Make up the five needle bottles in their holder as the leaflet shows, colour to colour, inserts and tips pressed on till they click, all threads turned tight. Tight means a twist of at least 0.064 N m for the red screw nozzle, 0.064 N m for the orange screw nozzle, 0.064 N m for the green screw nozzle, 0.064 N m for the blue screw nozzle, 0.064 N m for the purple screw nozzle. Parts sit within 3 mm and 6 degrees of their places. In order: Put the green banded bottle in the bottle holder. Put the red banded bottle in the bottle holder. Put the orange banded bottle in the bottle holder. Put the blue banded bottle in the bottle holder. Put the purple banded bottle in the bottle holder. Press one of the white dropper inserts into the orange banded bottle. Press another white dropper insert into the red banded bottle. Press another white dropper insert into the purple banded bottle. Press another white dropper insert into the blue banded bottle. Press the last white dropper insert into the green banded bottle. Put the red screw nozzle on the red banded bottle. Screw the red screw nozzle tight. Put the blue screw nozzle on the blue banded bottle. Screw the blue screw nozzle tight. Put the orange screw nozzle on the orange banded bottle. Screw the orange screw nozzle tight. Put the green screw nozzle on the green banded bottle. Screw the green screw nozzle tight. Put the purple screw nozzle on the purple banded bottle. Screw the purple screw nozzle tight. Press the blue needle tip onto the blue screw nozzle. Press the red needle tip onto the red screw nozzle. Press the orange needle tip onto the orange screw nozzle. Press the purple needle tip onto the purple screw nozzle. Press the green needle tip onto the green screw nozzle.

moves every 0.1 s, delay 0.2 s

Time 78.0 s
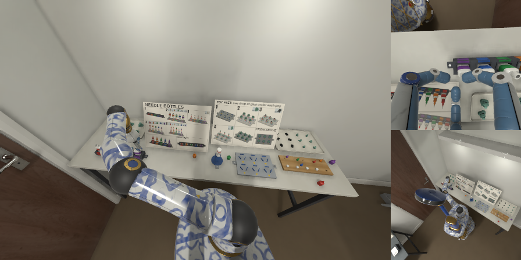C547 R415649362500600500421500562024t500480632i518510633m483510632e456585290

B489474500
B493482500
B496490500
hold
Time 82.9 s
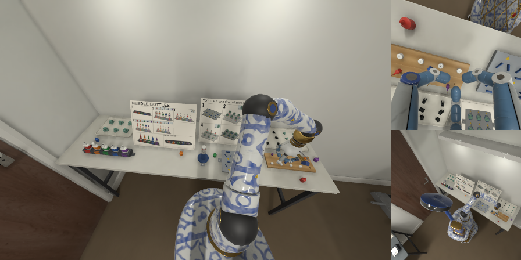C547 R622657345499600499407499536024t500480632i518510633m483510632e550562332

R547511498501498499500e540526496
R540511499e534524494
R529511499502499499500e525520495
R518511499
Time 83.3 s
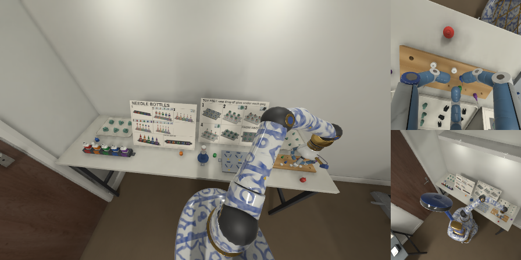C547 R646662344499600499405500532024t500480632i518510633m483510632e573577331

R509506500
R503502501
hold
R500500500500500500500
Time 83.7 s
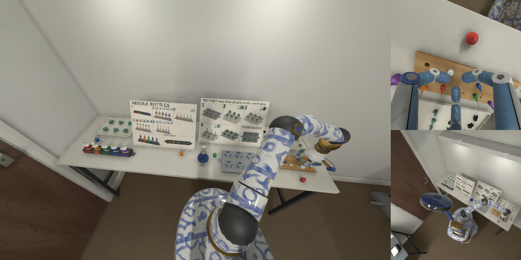C547 R653666343499600500405500531024t500480632i518510633m483510632e578581330

R500499500
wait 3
R504507500
R508513500
R507515500
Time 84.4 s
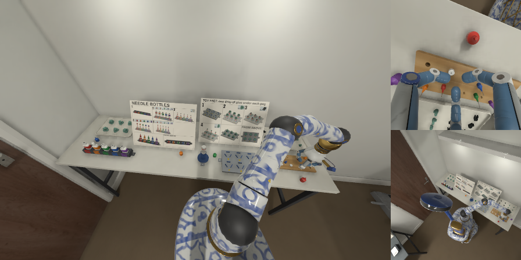C547 R654666343500600500405500531024t500480632i518510633m483510632e579582330

R502513500
R500507500
hold
hold
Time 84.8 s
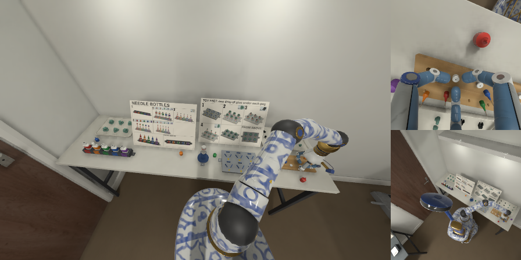C547 R656672343500600500405500531024t500480632i518510633m483510632e581585330

Rt500503500i498498500m502499500
Rt500505500i496497500m504498500
Ri496497500
Rt500504500i495498500m504498500
Rt500504500i495498500m504497500
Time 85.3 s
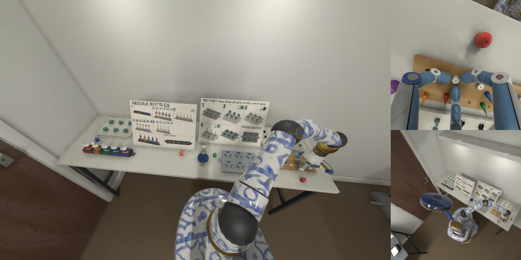C547 R656672343500600500405500531020t500483632i516509633m484509633e581585330

Ri495498500m504497500
Rt500504500i495497500m504497500
Rt500504500i495497500m505498500
Rt500504500i495497500m505498500
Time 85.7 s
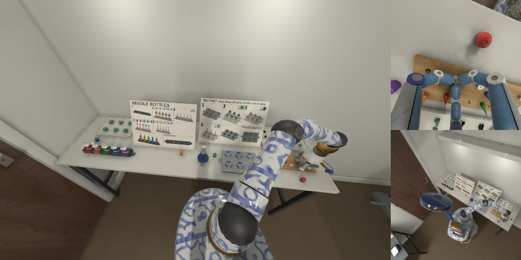C547 R656672343500600500405500531009t500488632i511506633m489506633e581585330

Rt500504501i495497500m505498500
Rt500504500
Rt500501499i497498498m503499498
Rt500503497i495497496m505497496
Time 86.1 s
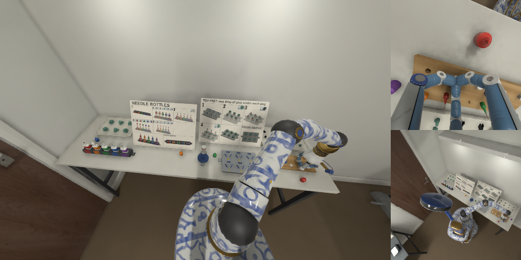C547 R656672343500600500405500531000t500492633i506504634m493504634e581585330

hold
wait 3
R500499500
R500494500t500501499i497499498m503499498
R500489500t500496500i503502499m497502499
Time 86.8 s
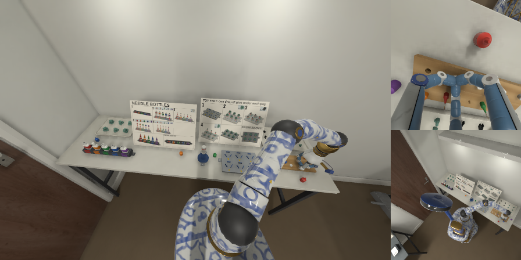C547 R656672343500600500405500531000t500492633i506503634m493503633e581585330

R500486501t500490501i509506499m491505499
R500487502t500489501i511507499m490506499
R500497501t500492500m492505500
R500506500
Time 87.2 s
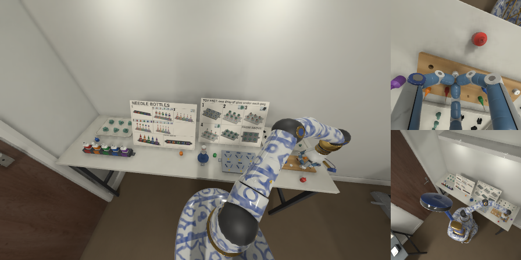C547 R656667344500600500405500531010t500486633i511506632m489506632e580583329

R500506500i502501500
R500502500
hold
hold
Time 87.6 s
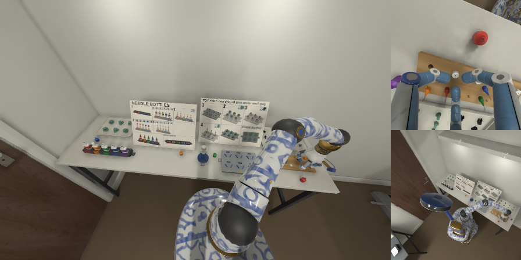C547 R656669344500600500405500531024t500480633i517510632m483510632e581583329

R500505500
R501510500
R501511500
R500509500
hold
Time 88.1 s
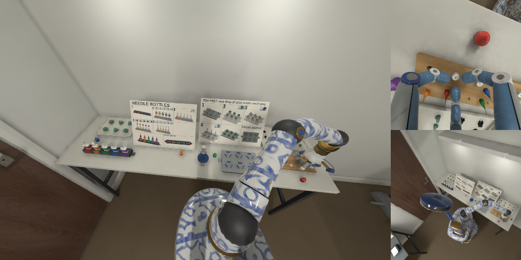C547 R656671344500600500405500531024t500480633i517510632m483510633e581584329

hold
Rt500504500i498499500m502499500
Rt500506500i496498500m504498500
Rm504498500
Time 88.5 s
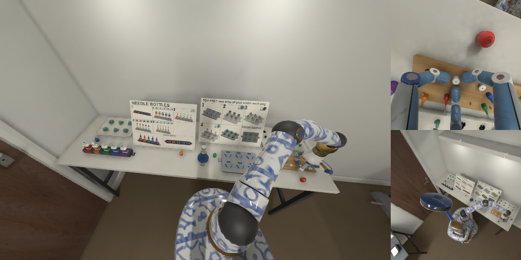C547 R656673344500600500405500531024t500480633i517510632m483510633e582585329

Rt500505500i496498500m504498500
Rt500504500i496497500m504498500
Rt500504500i496497500m504498500
Rt500504500i496497500m504497500
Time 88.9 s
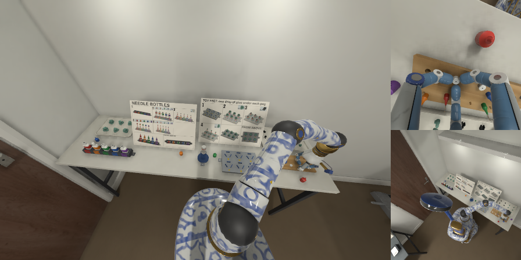C547 R656673344500600500405500531014t500486633i514508632m486508633e582585329

Rt500500499i499500499m501499499
Rt500503498i496498497m504498497
Rt500503497i495497496m505497496
hold
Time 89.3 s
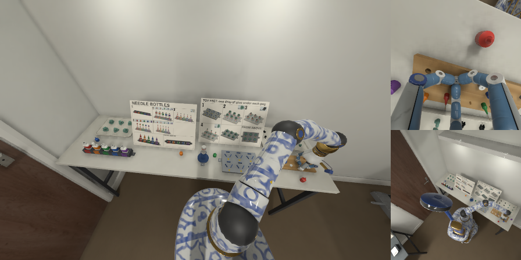C547 R656673344500600500405500531009t500489633i511506633m489506633e582585329

Rt500504497i494497496m506497496
Rm506497495
Rt500505497i493496495m507496495
hold
Rt500506496i492495494m509496494
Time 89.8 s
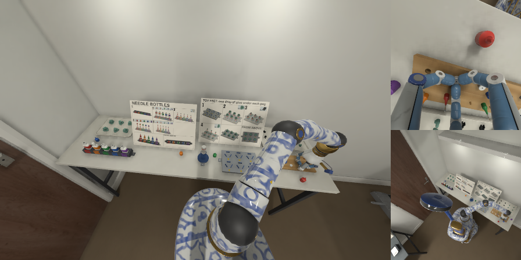C547 R656673344500600500405500531008t500489632i511506633m489506633e582585329

R500497500i491495493m509495493
R500493500e497499502
R500488498500501500500
R499485495500502500500
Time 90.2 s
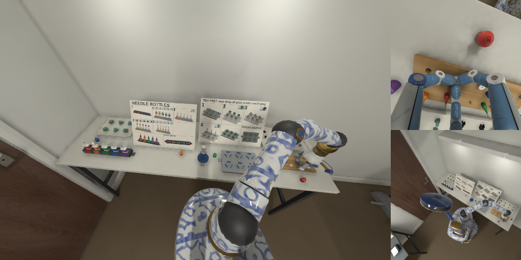C547 R656672344500600500405500531008t500489632i511506633m489506633e581585329

R499479490500503500500
R499474486500504500500
R499478485500503500500
R499484488499502500500
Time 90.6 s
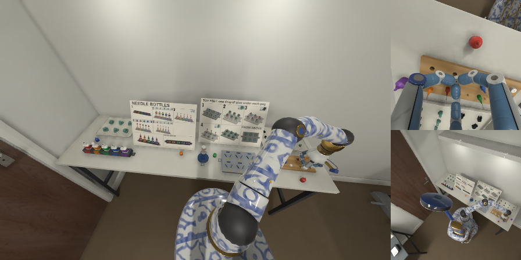C547 R656663340500600500407500536009t500489633i511506633m489506633e579579328

R499491494
hold
hold
hold
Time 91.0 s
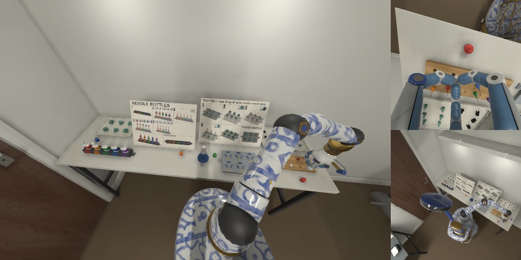C547 R655659336500600500407500537009t500489633i511506633m489506633e578576327

B501502500
B503508500
B507518500
B512527500
B515535500
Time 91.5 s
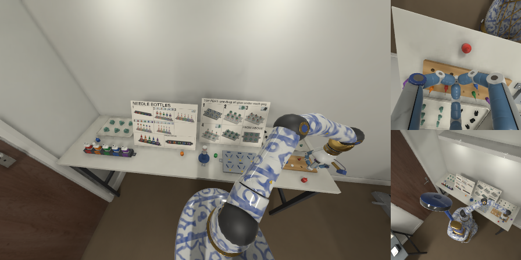C547 R655659336500600500407500537009t500489633i511506633m489506633e579576327

B518543500
B521549500
B523554501
B524558501
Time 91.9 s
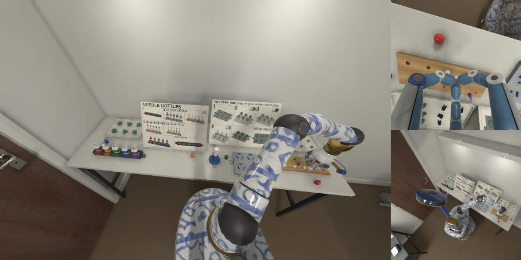C547 R655659337500600500407500537009t500489633i511506633m489506633e581576326

B525560500
B526561500
B526560500
B524558500
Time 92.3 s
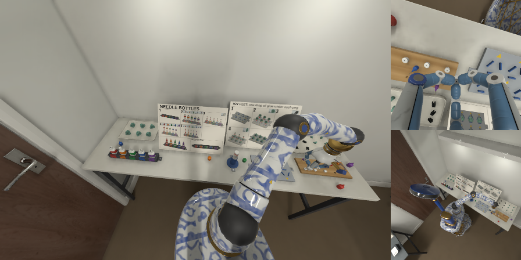C547 R655659337500600500407500537009t500489633i511506633m489506633e582576326

B523554500
B521548500
B518542500
B514535500
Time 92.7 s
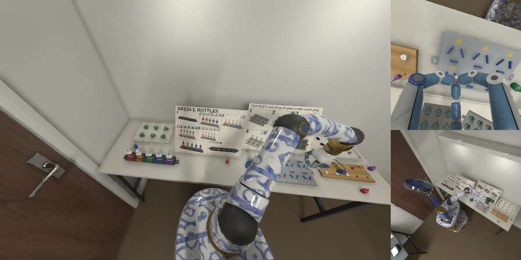C547 R656658337500600500407500537009t500489633i511506633m489506633e581576326

B511527501
B507517501
B503508500
hold
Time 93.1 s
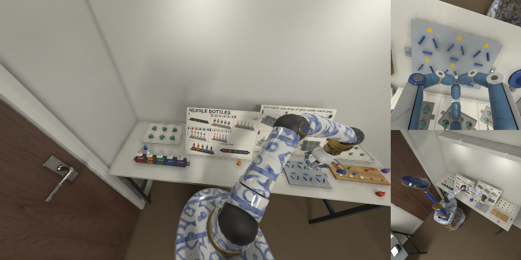C547 R656658336500600500407500537009t500489633i511506633m489506633e579576327

hold
hold
R491496497
R481492494
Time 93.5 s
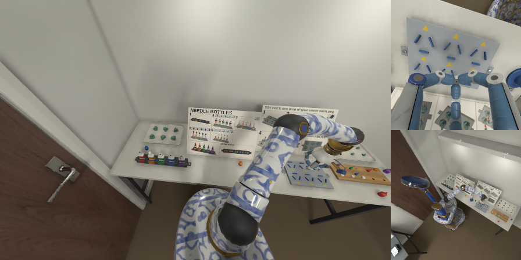C547 R655659336500600500407500537009t500489633i511506633m489506633e578576327

R471487492
R463483490
R456480488499501500500m510496493e460468498
R453479487e458469495
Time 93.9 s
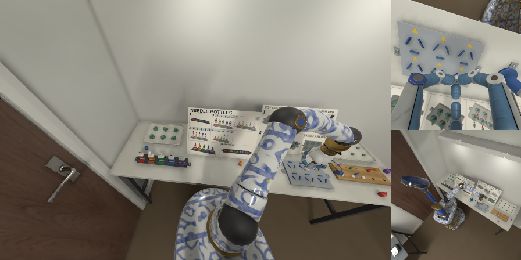C547 R646655334500600500407500538008t500489633i511506633m489506633e571569327

R452479488e458469488
R452480488e458470484
R450483491e457472481
R448485494e457475477
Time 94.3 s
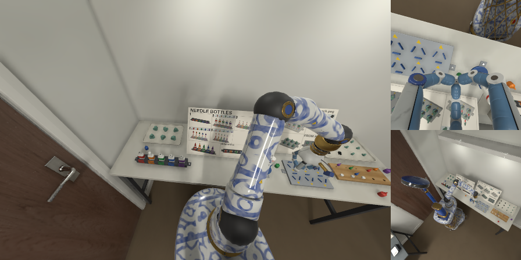C547 R625646328501600501408501538008t500489633i511506633m489507633e553554324

R448488498498501500500e458479475
R447492501e459482474
R447495505e462486474
R447498508e464490475
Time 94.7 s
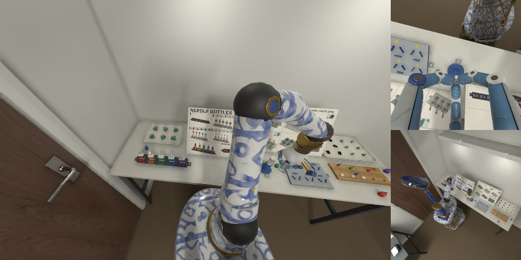C547 R602641326501600500408501539008t500489633i511506633m489507633e533542313

R447499509500501501500e464494477
R447499509e462498480
R447500509500500500500e460503483
R447500510e458507484
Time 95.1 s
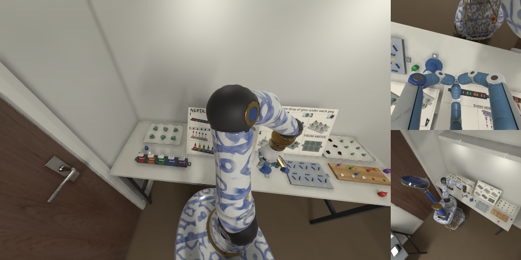C547 R578641330501600500408500540008t500489633i511506633m489507633e516537301

R447500510e459510484
R447500509500501501500e461512483
R447500509e464513481
R447501510e467514480
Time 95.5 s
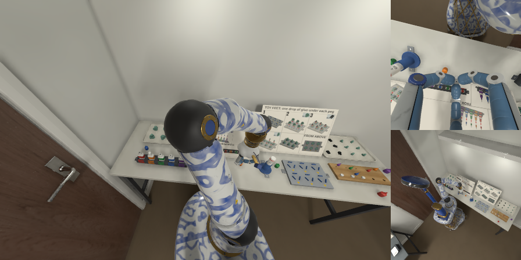C547 R555641334501600500408501540009t500489633i512506633m489507633e497540294

R447501510e470515479
R447501510e473515479
R447501510e477514479
R446501510500501501500e480514480
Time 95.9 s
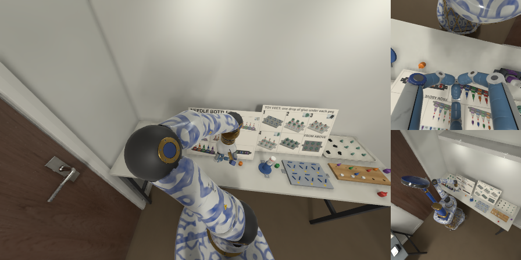C547 R531642338501600499409501541009t500489633i512506633m489507633e481547284

R446501510e482514482
R446501510e483514485
R446501510501500502500e485514487
R447502509e487514490
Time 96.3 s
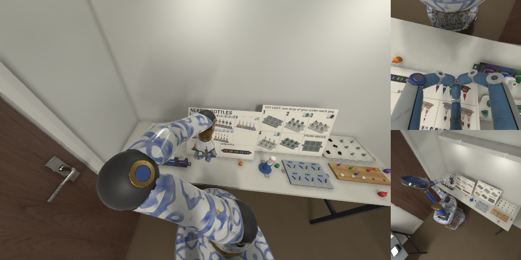C547 R508642342502600499409502542008t500489633i511506633m489507633e471554276

R447502509e488514493
R446502510500501501500e489514496
R446502510e489515499
R446503510e489515502
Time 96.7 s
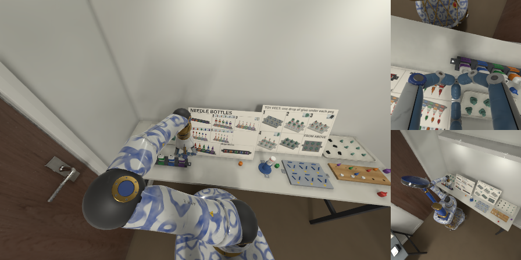C547 R485642346501600500409501542008t500489633i511506633m489507633e464561271

R447504510t500505497i490495493e489516505
R447504511500500502500e490517508
R446504511e490517511
R447505511500500501500e491517513
